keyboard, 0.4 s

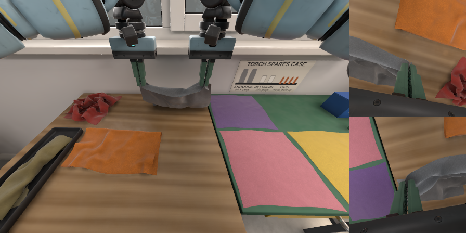R 93 175 360, -1 100 -3, -100 -1 2, 4. L -108 176 364, -1 100 -3, -100 0 1, 3. Base. Head 0 42. Camera 1149, 0 67 74, 100 0 0

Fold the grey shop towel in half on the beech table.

R> d3 r49 s5 z2 L> d2 r49 s5 z3
